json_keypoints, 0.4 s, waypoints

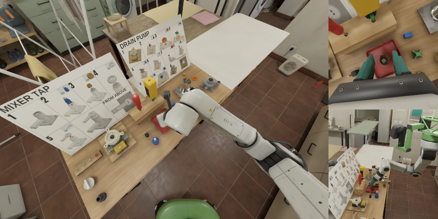R 724 197 83, 46 23 -86, 45 -89 0, 46. Base. Head 0 63. Camera 505 195 573, 45 0 -89, 0 -100 0
{"arm": {"points": [669.7, 169.4, 186.3, 709.4, 226.3, 83.0, 739.3, 167.1, 83.1]}, "base": [0.0, 0.0, 0.000], "head": [-0.002, 1.100]}

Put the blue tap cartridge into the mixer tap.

{"arm": {"points": [628.1, 188.2, 206.5, 669.8, 242.7, 102.6, 696.6, 182.0, 102.7]}, "base": [0.1, -0.2, 0.000], "head": [0.000, 1.098]}
